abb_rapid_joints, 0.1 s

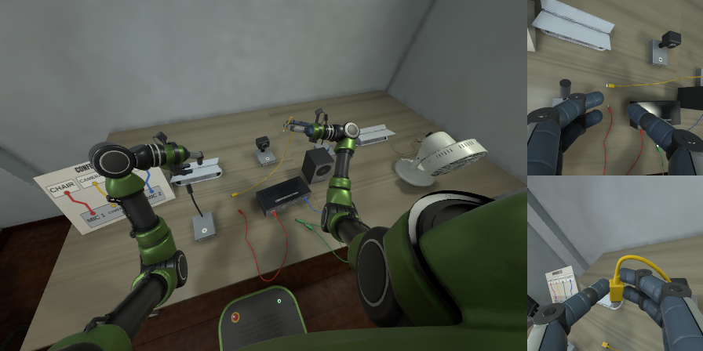R joints 30 32 84 107 -103 53, 684 -303 1114, 73 67 -15, 57 -71 -41, 9, tips 0 -13 144, 12 11 146, -12 14 146. L joints 0 27 128 58 -104 130, 566 93 1112, 44 -28 -85, 5 -94 33, 26, tips 0 22 146, 12 -21 146, -12 -21 147. Torso joints 562. Base. Camera 107 -23 1562, 60 -18 -78, -28 -96 0
T_ROB_R: MoveAbsJ [30.4,31.9,83.8,106.7,-103.1,53.5], vmax, fine, tool0;
T_ROB_R: g_MoveTo 8.9;
T_ROB_R: Set_thumb [0.0,-13.2,144.4];
T_ROB_R: Set_index [11.5,11.3,146.1];
T_ROB_R: Set_middle [-11.5,14.3,146.0];
T_ROB_L: MoveAbsJ [0.4,26.8,128.3,57.9,-104.2,130.3], vmax, fine, tool0;
T_ROB_L: g_MoveTo 26.1;
T_ROB_L: Set_thumb [0.0,22.3,145.7];
T_ROB_L: Set_index [11.5,-20.9,146.4];
T_ROB_L: Set_middle [-11.5,-21.0,146.6];
Set_torso [561.6];
Set_base [0.0,0.0,0.0];

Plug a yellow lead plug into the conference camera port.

T_ROB_R: MoveAbsJ [31.5,30.8,83.7,105.5,-102.0,50.5], vmax, fine, tool0;
T_ROB_R: g_MoveTo 0.0;
T_ROB_R: Set_thumb [0.0,-3.6,140.4];
T_ROB_R: Set_index [11.5,5.4,143.2];
T_ROB_R: Set_middle [-11.5,6.5,143.2];
T_ROB_L: g_MoveTo 26.3;
T_ROB_L: Set_thumb [0.0,22.7,145.8];
T_ROB_L: Set_index [11.5,-20.5,146.5];
T_ROB_L: Set_middle [-11.5,-20.8,146.5];
Set_base [0.0,0.1,0.0];
